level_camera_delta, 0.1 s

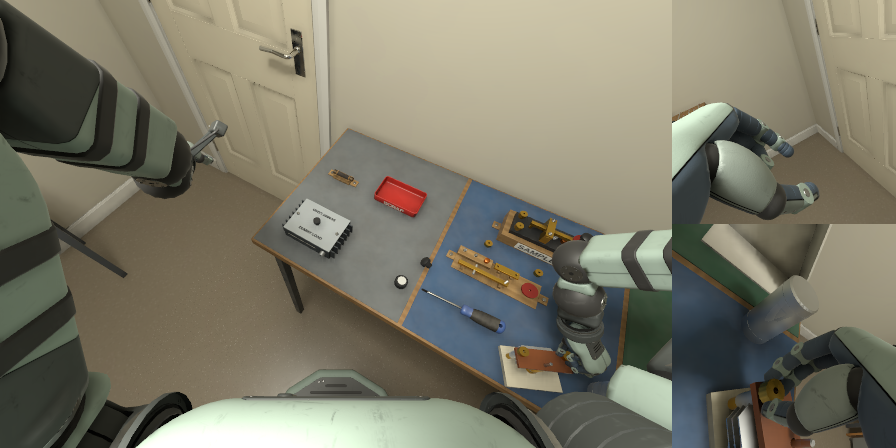R 478 667 93, 1 100 1, 59 0 -80, 9, tips 7 29 104, 20 50 105, 5 50 104, -8 36 47. L -262 417 418, 19 83 53, 81 18 -56, 18, tips 13 -18 105, 13 -61 106, 6 -37 62, -9 -34 55. Base. Head 0 58. Camera 746, 0 85 53, 100 0 0

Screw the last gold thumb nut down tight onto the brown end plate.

R501502499500501500491t512520493i498489496m500493497r500499500 L501500500500500500501t500500500i500499500m500500500r500500500 E499499
